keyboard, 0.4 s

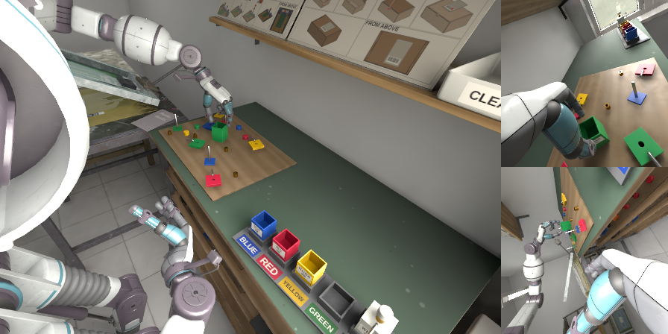R -229 488 434, -70 -50 51, 10 64 76, 119, tips 21 -14 152, 30 130 154, 6 130 155. L -111 520 930, 0 100 0, -92 0 39, 36, tips 21 -19 153, 21 -97 155, 9 -54 93. Base. Camera 1395, 2 63 78, 100 -3 0

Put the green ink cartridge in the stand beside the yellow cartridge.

L> f16
